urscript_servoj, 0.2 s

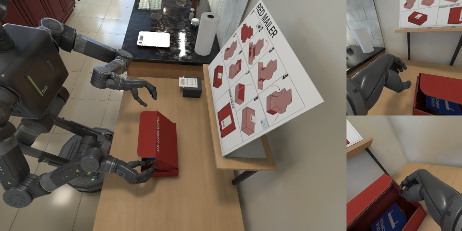R joints 9 32 -12 118 -4 -51 108, 548 -262 932, 76 51 -41, 58 -81 8, 0, tips 17 41 124, 24 58 127, 4 54 125, -12 57 121, -28 50 109. L joints 62 14 -66 119 -3 -111 109, 503 7 1021, 58 -30 -76, -72 -62 -30, 37, tips 15 -21 125, 21 -73 125, 4 -74 125, -12 -74 122, -27 -76 109. Torso joints 281. Base. Camera 609 -492 1647, 1 57 -82, 99 9 7
servoj([0.1654, 0.5561, -0.2013, 2.0658, -0.0643, -0.8826, 1.8921]) # right
rq_move(254) # right
set_thumb([0.017, 0.041, 0.124]) # right
set_index([0.024, 0.058, 0.127]) # right
set_middle([0.004, 0.054, 0.125]) # right
set_ring([-0.012, 0.057, 0.121]) # right
set_little([-0.028, 0.050, 0.109]) # right
servoj([1.0775, 0.2459, -1.1465, 2.0729, -0.0499, -1.9335, 1.8996]) # left
rq_move(156) # left
set_thumb([0.015, -0.021, 0.125]) # left
set_index([0.021, -0.073, 0.125]) # left
set_middle([0.004, -0.074, 0.125]) # left
set_ring([-0.012, -0.074, 0.122]) # left
set_little([-0.027, -0.076, 0.109]) # left
set_torso([0.281])
set_base([0.000, 0.000, 0.0000])

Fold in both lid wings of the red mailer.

servoj([0.1650, 0.5616, -0.2041, 2.0600, -0.0543, -0.8747, 1.8882]) # right
rq_move(255) # right
set_thumb([0.017, 0.057, 0.118]) # right
set_index([0.020, 0.040, 0.120]) # right
set_middle([0.004, 0.052, 0.124]) # right
servoj([1.1943, 0.1591, -1.1194, 1.9627, 0.0918, -1.9537, 1.7303]) # left
rq_move(151) # left
set_thumb([0.015, -0.020, 0.125]) # left
set_index([0.021, -0.074, 0.125]) # left
set_little([-0.027, -0.077, 0.109]) # left
set_base([0.000, 0.000, -0.0004])
